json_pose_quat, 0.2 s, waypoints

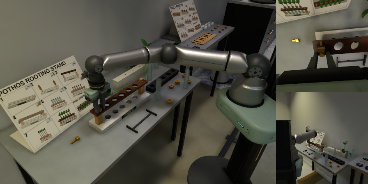R 708 -144 906, 0 0 -100, -83 -56 0, 26. Camera 762 638 1523, -24 -79 -57, -96 29 0
{"arm": {"position": [0.708, -0.144, 0.906], "rotation": [0.000, -0.884, 0.468, -0.002], "gripper": 0.026}}

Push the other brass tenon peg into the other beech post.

{"arm": {"position": [0.707, -0.143, 0.928], "rotation": [0.000, -0.879, 0.476, -0.002]}}
